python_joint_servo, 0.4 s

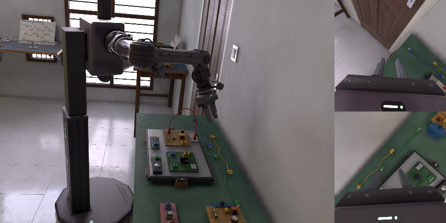R joints 55 100 -59 109 -73 -17 -16, 399 -566 246, 25 -32 -91, -89 -44 -9, 45. L joints 10 13 -36 130 -22 -103 76, 440 45 253, 57 0 -82, 24 -96 17, 30. Torso joints 830. Base. Camera -361 -1494 768, 45 80 -40, 89 -45 9
right.servo_j([0.952, 1.749, -1.034, 1.899, -1.270, -0.301, -0.282])
right.gripper.move(0.045)
left.servo_j([0.171, 0.221, -0.628, 2.276, -0.386, -1.805, 1.331])
left.gripper.move(0.030)
torso.move(0.830)
base.move(0.000, 0.000, 0.000)

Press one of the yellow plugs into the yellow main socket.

right.servo_j([0.881, 1.384, -1.054, 1.516, -1.360, -0.660, -0.074])
left.servo_j([0.170, 0.222, -0.628, 2.278, -0.386, -1.805, 1.331])
